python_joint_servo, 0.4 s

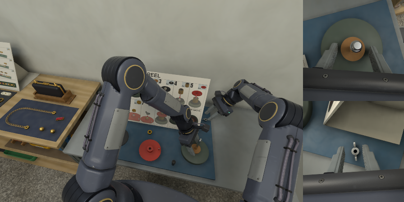R joints 1 64 -8 52 14 77 57, 597 -148 68, -21 45 -87, 91 42 0, 34. L joints -22 53 4 102 16 29 86, 393 -94 58, -14 -48 -87, -96 27 1, 61. Torso joints 516. Base. Camera 49 22 728, 63 19 -75, 29 -96 0
right.servo_j([0.016, 1.117, -0.146, 0.915, 0.244, 1.346, 0.997])
right.gripper.move(0.034)
left.servo_j([-0.387, 0.922, 0.075, 1.789, 0.281, 0.510, 1.508])
left.gripper.move(0.061)
torso.move(0.516)
base.move(0.000, 0.000, 0.000)

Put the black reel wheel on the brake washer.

left.servo_j([-0.206, 0.770, 0.081, 1.887, 0.213, 0.646, 1.306])
